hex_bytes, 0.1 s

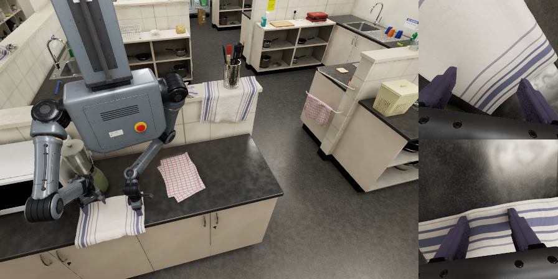R -420 1225 704, 0 100 0, 21 0 -98, 59. L -651 1146 671, -5 99 -12, -63 -12 -77, 94. Base. Camera 2139, 0 68 73, 100 0 0

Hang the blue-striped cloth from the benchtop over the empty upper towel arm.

80F7FD805800800800797800800800800800800000800800800
